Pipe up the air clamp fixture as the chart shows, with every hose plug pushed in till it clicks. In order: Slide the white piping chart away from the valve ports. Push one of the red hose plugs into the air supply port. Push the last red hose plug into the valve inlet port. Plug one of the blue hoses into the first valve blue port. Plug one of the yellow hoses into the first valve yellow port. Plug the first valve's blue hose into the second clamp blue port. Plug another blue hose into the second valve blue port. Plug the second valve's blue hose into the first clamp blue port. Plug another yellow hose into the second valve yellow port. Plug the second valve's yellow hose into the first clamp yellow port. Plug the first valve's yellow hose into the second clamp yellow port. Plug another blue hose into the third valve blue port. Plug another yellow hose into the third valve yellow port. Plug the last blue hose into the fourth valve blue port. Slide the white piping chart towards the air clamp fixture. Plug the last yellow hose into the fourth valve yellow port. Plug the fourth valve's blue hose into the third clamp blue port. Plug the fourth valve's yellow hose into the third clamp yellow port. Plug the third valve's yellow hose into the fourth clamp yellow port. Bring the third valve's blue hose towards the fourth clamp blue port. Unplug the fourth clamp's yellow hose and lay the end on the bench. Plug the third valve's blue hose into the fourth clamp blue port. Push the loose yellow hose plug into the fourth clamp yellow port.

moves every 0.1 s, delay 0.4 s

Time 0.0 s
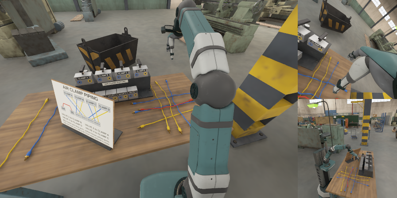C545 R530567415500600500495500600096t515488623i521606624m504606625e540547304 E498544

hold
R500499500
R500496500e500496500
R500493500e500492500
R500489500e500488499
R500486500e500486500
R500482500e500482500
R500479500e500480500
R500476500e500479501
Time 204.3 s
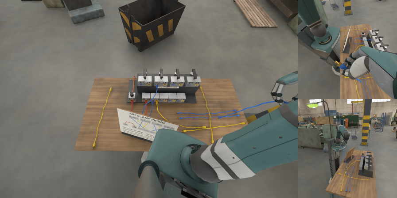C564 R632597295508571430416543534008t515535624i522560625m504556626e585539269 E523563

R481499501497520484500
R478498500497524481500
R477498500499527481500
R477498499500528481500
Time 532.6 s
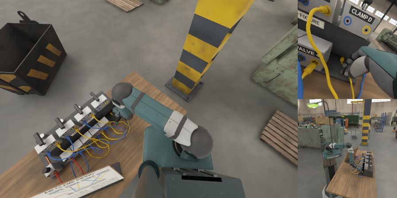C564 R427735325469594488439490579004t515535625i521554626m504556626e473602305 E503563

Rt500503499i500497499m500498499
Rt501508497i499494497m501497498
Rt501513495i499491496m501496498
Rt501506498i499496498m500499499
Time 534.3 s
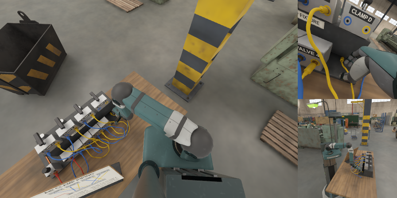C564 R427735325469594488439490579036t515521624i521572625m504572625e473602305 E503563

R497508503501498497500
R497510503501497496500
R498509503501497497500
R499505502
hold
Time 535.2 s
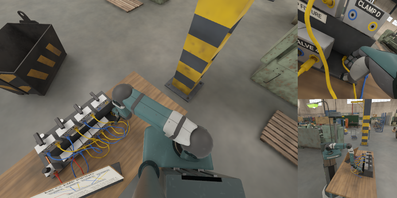C564 R426739327474596489436491576036t515521624i521572626m504572625e473605305 E503563

Ri500494500m500495500
Rt500504500i500494500m500495500
Ri500494500m500495500
Rt500503501i500494500m500495500
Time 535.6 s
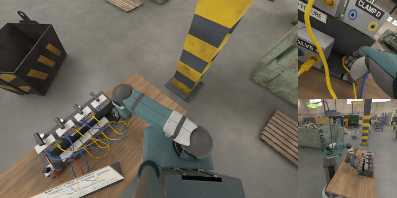C564 R426739327474596489436492576028t515525624i521568626m504568625e473605305 E503563

Rt500503501i500494500m500495500
Rt500504500i500494500m500495500
Rt500506500i500494500m500494500
Rt500506500i500493500m500494500
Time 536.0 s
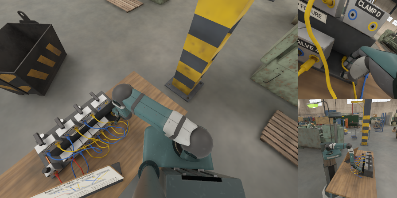C564 R426739327474596489436492576020t515528624i521562626m504563625e473605305 E503563

Rt500505500i500493500m500494500
Rt500506500i500493499m500494500
Rt500506500i500493498m500494500
Rt500507499m500494499
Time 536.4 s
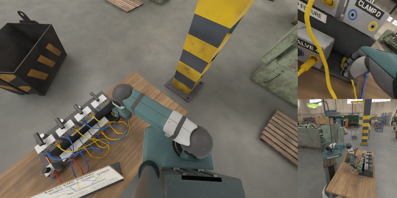C564 R426739327474596489436492576007t515534625i521555626m504556626e473605305 E503563

Rt500509499m500495499
Rt500509499
Rt500507498i499497499
Rt501513495i499493497m501494497
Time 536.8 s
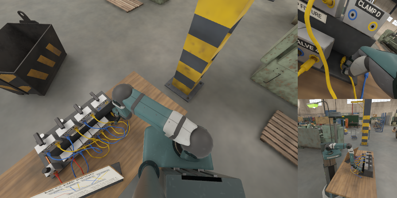C564 R426739327474596489436492576000t515537626i522549625m504551626e473605305 E503563

Rt502518493i498489496m501491496
Rt502520492i498489495m501491495
hold
hold
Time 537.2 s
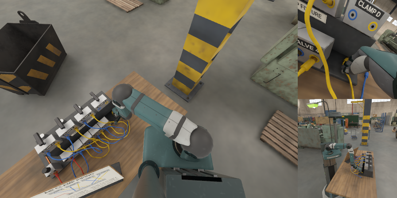C564 R426739327474596489436492576000t515539626i521548625m504550627e473605305 E503563

hold
hold
hold
hold
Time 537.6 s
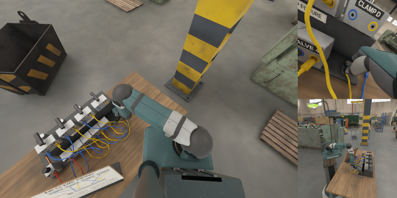C564 R426739327474596489436492576000t514540625i520547624m504549626e473605305 E503563

R501497500t503519493m501492496
R501495500t502510496i500498499m500500498
Rt502493499i502514502m500514500
Rt501481500i501523501m500520500
Rt501479500m501517499
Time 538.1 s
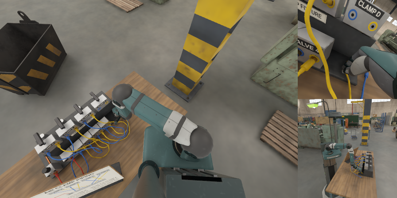C564 R426739327474596489436492576000t514540625i520547624m504550627e473605305 E503563

Rt500485500i500516499m500513499
Rm500507499
Rt500499500m500504500
Ri500501500
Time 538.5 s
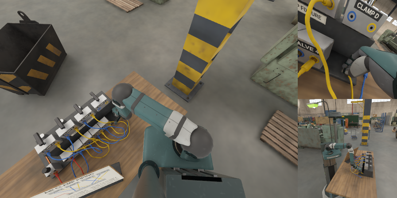C564 R426738327474596489436492576018t515530625i521562626m504564626e473604305 E503563

R500498500t500498500i500502500m500502500
R500490500
R501481501
R509477504500501499500
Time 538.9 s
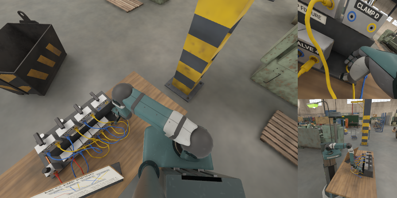C564 R426738327474596489436492576038t515520624i521573625m504573625e473604305 E503563

R517477508500502498500
R524482512500503498500
R527488513501504498500
R524493511501504498500
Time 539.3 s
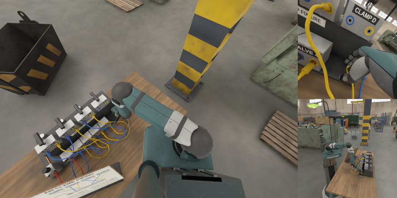C564 R426733327474596489436491576042t515519624i521575625m504575625e475598305 E503563

R518496508
R510498505500502499500
hold
hold
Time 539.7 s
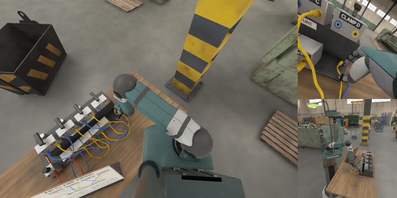C564 R436726332476597491440492579042t515518624i521575625m504575625e479591309 E503563

hold
R496505499500499499500
R492510497500497499500
R489515495501496499500
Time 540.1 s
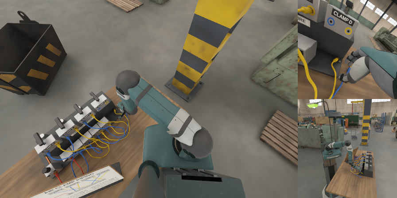C564 R440725333477597491441493581042t515518624i521575625m504575625e480590310 E503563

R488518495501496499500
R491520496
R495520497500499500500
R498516498
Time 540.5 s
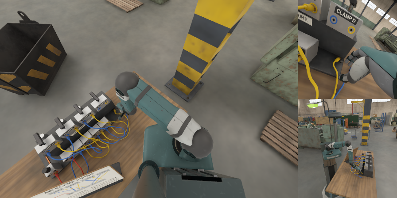C564 R436730332479597491438493578042t515518624i521575625m504575625e479593310 E503563

R499511500
R500506500500500500500
hold
hold
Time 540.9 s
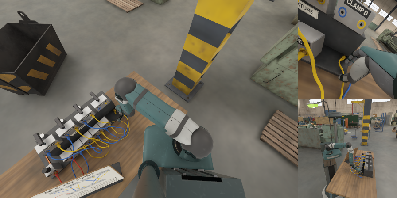C564 R434737331479597491437494577042t515518624i521575625m504575625e476601309 E503563

hold
R500501500
R500503500
R500504500
R500504500
R500504500
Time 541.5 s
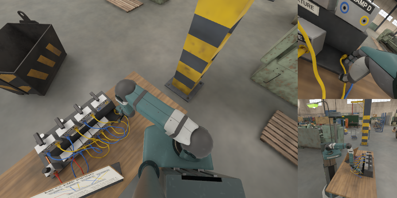C564 R434739331479597491436494577042t515518624i521575625m504575625e476603309 E503563

R500505500
R500505500
R501505500
R501499499
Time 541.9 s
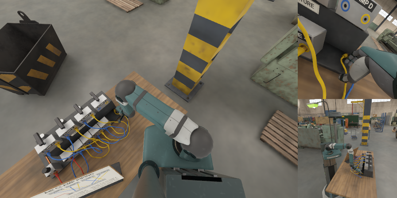C564 R434740331479597491436494577042t515518624i521575625m504575625e476605309 E503563

hold
Rm500501501
hold
hold
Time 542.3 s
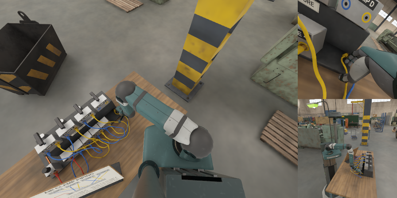C564 R434741332479597491436493577041t515518624i521575625m504574624e476605310 E503563

hold
Rt500505500i500496500m500495500
hold
Rt500505500m500495500
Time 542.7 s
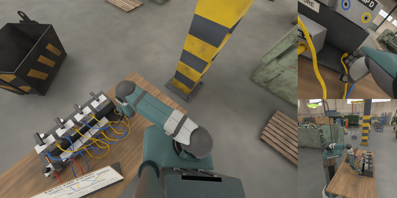C564 R434741331479597491436494577042t515518624i521575625m504575625e476605309 E503563

Rt500504500i500496500m500495500
Rt500504500i500496500m500495500
Rt500504500m500495500
Rt500504500i500496500m500495500
Rt500504500i500496500m500495500
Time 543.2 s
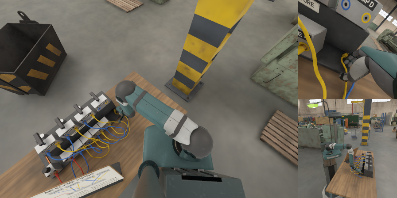C564 R434741331479597491436494577033t515523624i521571625m504571625e476605309 E503563

Rt500504500m500495500
Rt500504500i500496500m500495500
Rt500504500i500496500m500495500
Rt500504500i500496500m500495500
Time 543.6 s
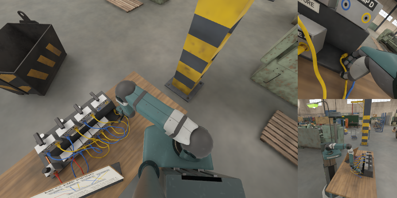C564 R434741331479597491436494577023t515528624i521567625m504565625e476605309 E503563

Rt500504500i500496500m500495500
Rt500504500i500496500m500495500
R500501499t500505500i500496500m500495500
Rt500505500i500495500m500495500
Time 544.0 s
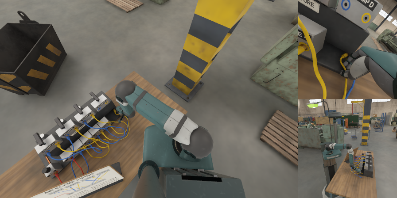C564 R434741331479597491436494577012t516533624i521561625m504559625e476605309 E503563

Rt500506500i500494500m500496500
Rt500507499i500494499m500496500
Rt500507499i500492499m500495500
Rt500504499i500492499m500494500
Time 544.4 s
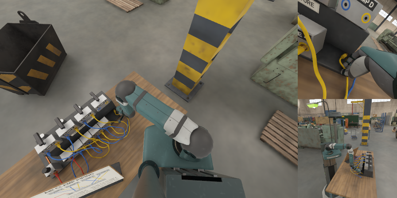C564 R434741331479597491436494577006t515536625i521559626m504553625e476605309 E503563

Rm500498499
Rt501508498i499495499m500498499
Rt501515496i499493497m500496498
Rt502521493i498489495m500493497
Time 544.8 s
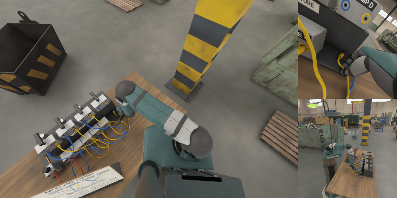C564 R434740331479597491436493577003t515536626i522555627m504552626e476605309 E503563

Rt502524492i498487495
Rm501492496
hold
hold
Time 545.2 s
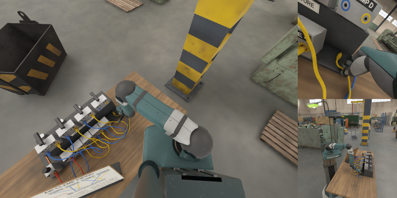C564 R434740331479597491436493577002t515535626i522552626m504551626e476605309 E503563

hold
hold
R498494498501497497500t502520493i500491496m500495497
R496486496502493494500t502506497i501503500m500506500
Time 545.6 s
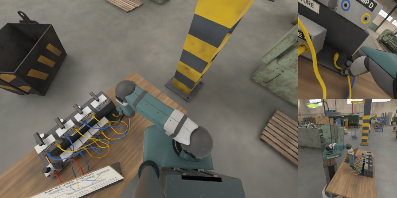C564 R434740331479597491436493577000t514536626i520551626m504551626e476605309 E503563

R492482494504487491500t501491498i500516500m500518500
R491485491505483488500t500486499i500521500m500516500
R493491494504488491500t500484499i500521498m500516500
R497496498t500491500i500511499
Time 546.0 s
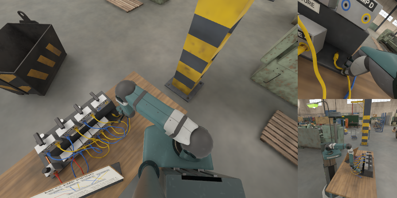C564 R434739331482598491434495575001t514536626i521551626m504552626e476601308 E503563

hold
R500499499500500500500
hold
R500500500
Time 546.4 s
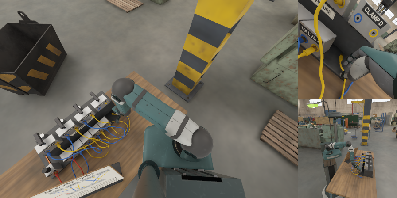C564 R432734329495600495421500562033t515523624i521571625m504570626e475596306 E503563

R500502504t500494500i500505500m500506500
R501505510500500499500
R501509512501500499500i500505500
R501514510501500499500
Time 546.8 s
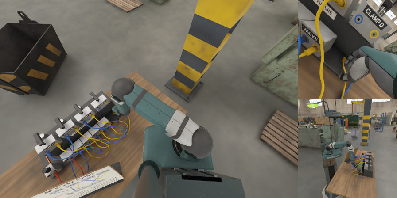C564 R432734328496600495421500562037t515521624i521573625m504573626e475596306 E503563

R501517505
R500516502
R500511501
R501505500
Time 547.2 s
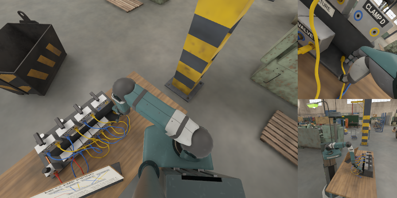C564 R432738332497600496421500562048t515516624i521578625m504579626e476599308 E503563

hold
hold
Rt500506500i500495500m499496501
hold
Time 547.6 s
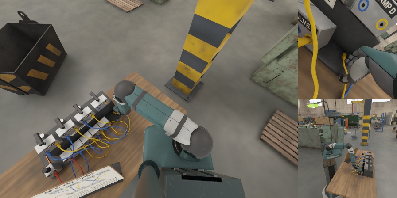C564 R431741333497600496421500562048t515515624i521578625m505578625e475604309 E503563

Rt500506500i500495500
Rt500504500i500495500m500496501
Rt500504500i500495500m500496501
Rt500504500i500495500
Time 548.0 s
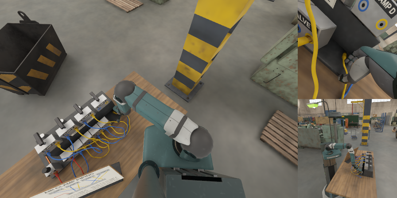C564 R431741333496600497421499562042t515519624i521575625m504576625e475604309 E503563

Rt500499500i500495500m500495500
Ri500495500
Ri500495500m500495500
Ri500495500m500501501
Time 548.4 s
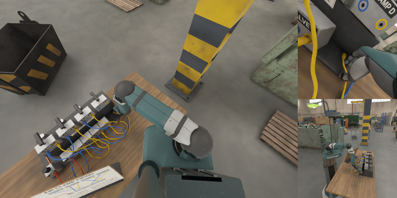C564 R431741334496600497421499562034t515523625i521569625m504575625e475604309 E503563

Ri500494500
Ri500493500
Ri500493499
Ri500492499m500502500
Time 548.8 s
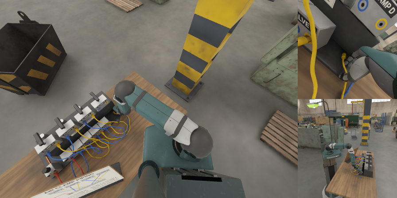C564 R431741334496600497421499562032t515521624i521565626m504571625e475604308 E503563

Ri500492499
Ri500495500
Ri500494500
Rt500503499i500498499
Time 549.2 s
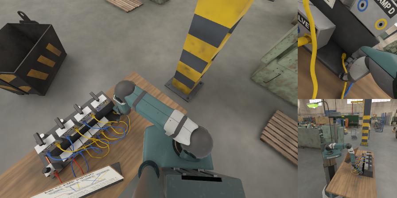C564 R431741333496600497421499562029t515521624i521558626m504573625e475604308 E503563

Rt501509499i499495498m500498500
Rt501515497i499491496m500495499
Rt501516496i499491496m500494499
Rm500494499
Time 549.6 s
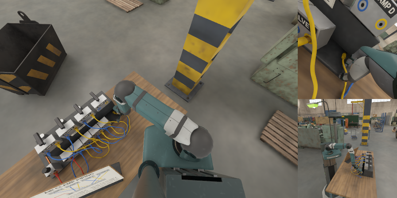C564 R431741333496600496422499562027t515522624i521554626m504574625e475603308 E503563

Rt501508498i500495498
hold
Rm500498501
Rt501507499i499494499m500497501
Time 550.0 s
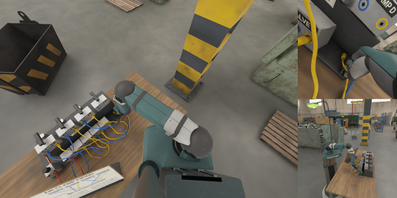C564 R432742333497600496421500562008t515535622i520547622m504569623e476604308 E503563

Rt501507498i499493498
Rt501508498m500497501
Rt501510497i499492497m500497500
hold
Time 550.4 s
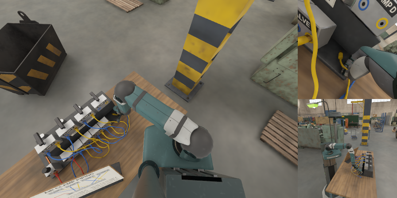C564 R432742333497600496421500562006t516536622i521547623m504566623e475604308 E503563

R501501498i499491496m500498500
R501494498499501500500t501510497m500498500
R503486498498502499500t501511497i500490496
R505480499493507498500
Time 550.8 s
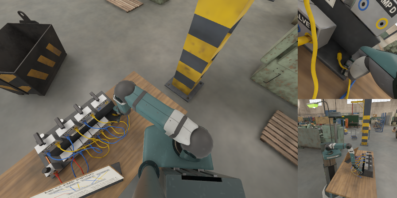C564 R432742333497600496421500562004t515536622i520547624m504563623e475604308 E503563

R508480500489512497500
R510483501485517495500t500512497m500498500
R511487502484520494500t501513496
R512489502484521493500
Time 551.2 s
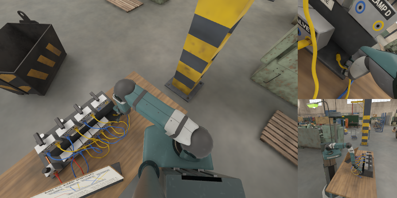C564 R433737332498600492424504565003t516536623i523546624m504561623e476598308 E503563

R513489502485521493500t501513496m500499500
R512489502485521493500
R512490502486522492500
R512490502487522491500
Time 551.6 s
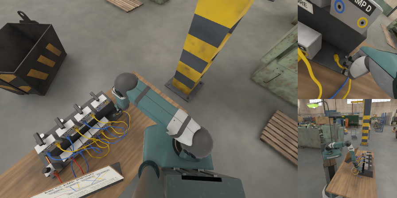C564 R437731332500595470445525580002t516536623i524546624m504559623e479591309 E503563

R513490501488522491500
R512490500489520491500t501513496
R511492500491518492500
R508494501493514493500
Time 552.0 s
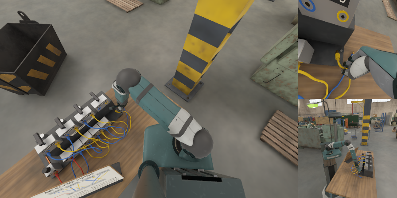C564 R442726332498588452476546585001t516536623i525546624m504559623e482587311 E503563

R505495501495510495500i495491496
R503497500497505497500m500499500
hold
Rt502513496i498489495
